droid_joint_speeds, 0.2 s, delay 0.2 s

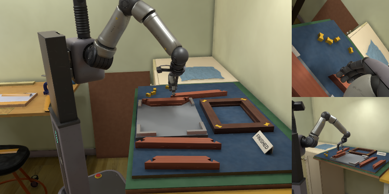R joints 159 22 -51 108 36 -66 -141, 320 -385 79, -3 -3 -100, 43 90 -4, 48, tips 13 8 105, 17 68 105, 3 68 105, -10 77 102. Torso joints 758. Base. Camera -303 -1294 493, 44 82 -37, 87 -48 -4

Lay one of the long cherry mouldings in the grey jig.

[-0.57, 0.10, 0.48, -0.84, 0.16, -0.20, 0.36, 0.43, 0.000, 0.000, 0.000, 0.000, 0.000, 0.000, 0.005, 0.001, 0.000, 0.000, -0.014, 0.000, -0.003, 0.000, 0.000, 0.00]
